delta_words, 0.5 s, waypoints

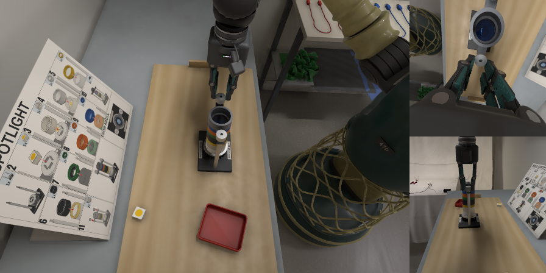R 65 440 411, 0 100 -1, -99 0 13, 24. Camera 655, 4 85 52, 100 -5 0

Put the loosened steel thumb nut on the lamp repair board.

R left 18 near 7 ccw 58 tipleft 1 close 7
